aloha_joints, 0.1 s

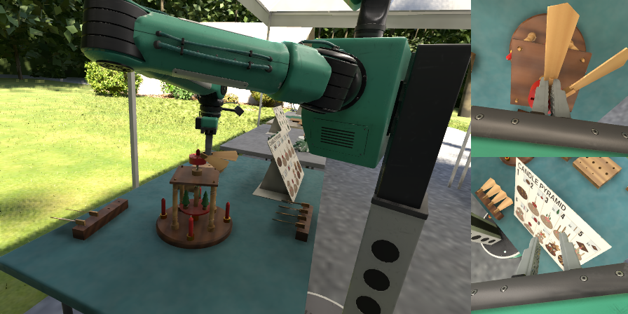R joints 108 109 -92 117 125 -87 -60, 362 -486 427, 20 59 -78, 95 -32 1, 28. L joints 101 53 -110 132 87 -78 -64, 419 212 276, 1 1 -100, -61 79 0, 5. Torso joints 704. Base. Camera -106 807 515, 55 -78 -30, -80 -59 8
[1.767, 0.931, -1.922, 2.307, 1.519, -1.356, -1.125, 0.04, 1.884, 1.909, -1.606, 2.034, 2.187, -1.515, -1.048, 0.26, 0.704, 0.000, 0.000, 0.000]

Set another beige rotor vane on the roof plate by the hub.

[1.764, 0.928, -1.923, 2.301, 1.525, -1.357, -1.130, 0.18, 1.884, 1.909, -1.606, 2.034, 2.187, -1.516, -1.047, 0.26, 0.704, 0.000, 0.000, 0.000]
